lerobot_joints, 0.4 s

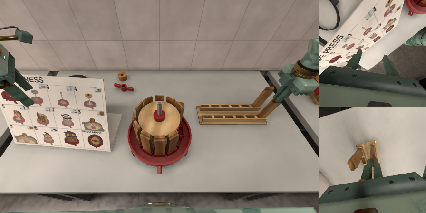R joints 107 62 -123 77 -103 84 -103, 489 -478 1010, 0 0 -100, -100 1 0, 7. L joints 101 73 -87 112 138 -122 23, 403 373 1139, 0 -1 -100, -85 -52 1, 61. Torso joints 404. Base. Head -1 52. Camera 119 -1 1434, 62 -1 -79, -1 -100 0
{"right_j1.pos": 107.5, "right_j2.pos": 61.5, "right_j3.pos": -123.3, "right_j4.pos": 76.8, "right_j5.pos": -102.6, "right_j6.pos": 84.1, "right_j7.pos": -102.6, "right_grip.pos": 6, "left_j1.pos": 101.3, "left_j2.pos": 73.1, "left_j3.pos": -86.7, "left_j4.pos": 111.7, "left_j5.pos": 138.1, "left_j6.pos": -121.8, "left_j7.pos": 22.6, "left_grip.pos": 55, "t1.pos": 404.3, "forward.pos": 0.0, "left.pos": 0.0, "turn_left.pos": 0.0, "pan.pos": -0.8, "tilt.pos": 51.9}

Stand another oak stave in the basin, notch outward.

{"right_j1.pos": 114.9, "right_j2.pos": 63.3, "right_j3.pos": -123.6, "right_j4.pos": 82.1, "right_j5.pos": -105.7, "right_j6.pos": 91.1, "right_j7.pos": -103.8, "right_grip.pos": 0, "left_j1.pos": 101.3, "left_j2.pos": 73.1, "left_j3.pos": -86.7, "left_j4.pos": 111.7, "left_j5.pos": 138.1, "left_j6.pos": -121.9, "left_j7.pos": 22.6, "left_grip.pos": 55, "t1.pos": 404.3, "forward.pos": 0.0, "left.pos": -0.1, "turn_left.pos": 0.0, "pan.pos": -0.8, "tilt.pos": 51.9}
